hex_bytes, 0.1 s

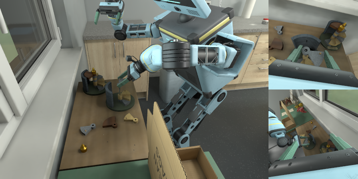R -153 231 996, -15 58 -80, -98 0 19, 110. L -80 511 832, -78 63 -3, -4 1 100, 72. Base. Camera 639, 0 56 83, 100 0 0

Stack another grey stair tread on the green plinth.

80080080080080080000076D8038788008008006F2800800800
